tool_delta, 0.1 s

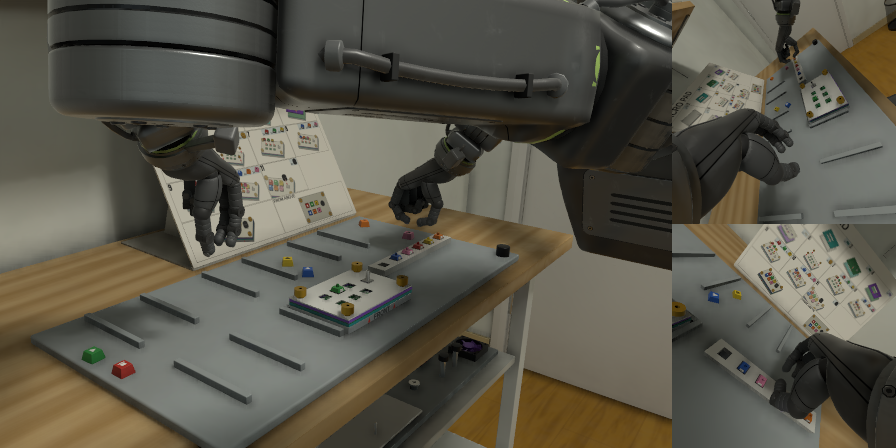R 132 294 942, -1 100 -1, -79 0 61, 4, tips 15 27 90, 15 52 92, 5 36 62, -8 34 55, -18 33 50. L -123 221 639, 0 100 0, -32 0 -95, 21, tips 13 -23 104, 20 -56 106, 5 -57 105, -9 -34 55, -18 -33 50. Base. Camera 361, 1 30 95, 100 -3 0

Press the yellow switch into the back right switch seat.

R447504507500499500499t500501499i500499500m500500500r500500500l500500500 L500500500500500500501t500500500i500500500m500500500r500500500l501500499
